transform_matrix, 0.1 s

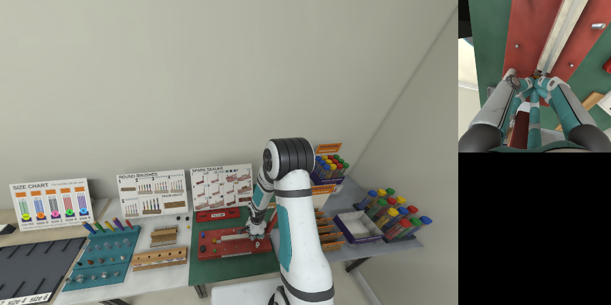R 423 -17 83, -1 -7 -100, 82 -58 3, 7, tips 0 -12 147, 9 -3 146, 6 10 146, -6 9 146, -9 -3 146. Base. Camera 29 177 958, 80 -9 -60, -11 -99 0
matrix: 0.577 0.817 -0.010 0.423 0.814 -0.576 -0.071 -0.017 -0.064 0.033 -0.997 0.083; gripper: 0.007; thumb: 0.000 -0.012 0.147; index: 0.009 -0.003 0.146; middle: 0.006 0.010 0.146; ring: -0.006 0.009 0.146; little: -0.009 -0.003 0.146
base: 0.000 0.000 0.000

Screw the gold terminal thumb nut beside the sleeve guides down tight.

matrix: 0.169 0.986 -0.015 0.423 0.983 -0.170 -0.064 -0.017 -0.066 -0.004 -0.998 0.082; gripper: 0.000; thumb: 0.000 -0.009 0.145; index: 0.006 -0.002 0.144; middle: 0.005 0.007 0.144; ring: -0.005 0.007 0.144; little: -0.007 -0.003 0.144
